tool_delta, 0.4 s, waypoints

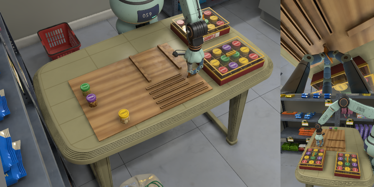R 196 1007 1073, 0 100 0, 53 0 85, 0, tips 0 -5 145, 8 5 147, -5 3 145. Base. Camera 1048, -5 73 68, 100 6 0

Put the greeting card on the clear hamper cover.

R495507448500500500544t500528477i462478462m534481464
